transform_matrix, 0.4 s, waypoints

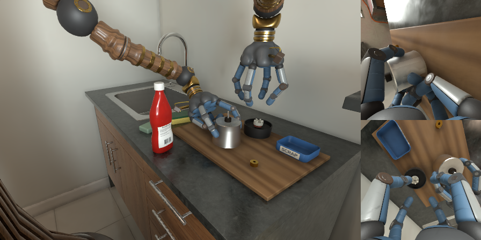R 743 -274 153, 1 0 -100, -19 98 0, 71, tips 0 -45 178, 46 0 178, 0 46 178, -46 0 179. L 640 -216 21, -7 -78 -62, -67 50 -56, 13, tips 0 -37 112, 71 2 179, -2 -70 179, 22 0 131. Base. Camera 140 -651 365, 55 73 -40, 80 -61 -2
right matrix: -0.983 -0.185 0.006 0.743 -0.185 0.983 0.002 -0.274 -0.006 0.001 -1.000 0.153; gripper: 0.071; thumb: 0.000 -0.045 0.178; index: 0.046 0.000 0.178; middle: 0.000 0.046 0.178; ring: -0.046 0.000 0.179
left matrix: -0.743 -0.666 -0.066 0.640 -0.376 0.497 -0.782 -0.216 0.554 -0.556 -0.620 0.021; gripper: 0.013; thumb: 0.000 -0.037 0.112; index: 0.071 0.002 0.179; middle: -0.002 -0.070 0.179; ring: 0.022 0.000 0.131
base: 0.000 0.000 0.000

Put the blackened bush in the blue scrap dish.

right matrix: -1.000 0.013 -0.005 0.660 0.013 1.000 -0.002 -0.255 0.005 -0.002 -1.000 0.152; gripper: 0.044; thumb: 0.000 -0.034 0.179; index: 0.029 0.000 0.179; middle: 0.000 0.030 0.179; ring: -0.030 0.000 0.179
left matrix: -0.742 -0.667 -0.067 0.640 -0.381 0.502 -0.777 -0.216 0.552 -0.551 -0.626 0.019; gripper: 0.001; thumb: 0.000 -0.034 0.122; index: 0.052 -0.009 0.176; middle: 0.008 -0.051 0.176; ring: 0.027 0.000 0.118
